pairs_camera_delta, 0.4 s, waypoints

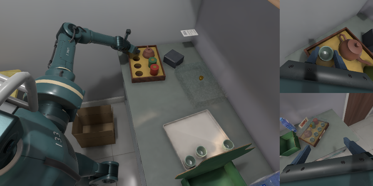R 92 530 283, 76 43 49, -4 79 -62, 110. L -31 -287 1198, 43 -4 90, 79 49 -36, 46. Base. Camera 1479, 2 -61 -79

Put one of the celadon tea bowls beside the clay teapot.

R: position x=+0 y=+0 z=+0 | L: position x=+0 y=+1 z=+1 rotation rx=+0.0 ry=-0.1 rz=+0.0 grip=+15 | base forward=+0 left=+0 turn_left=+0.0
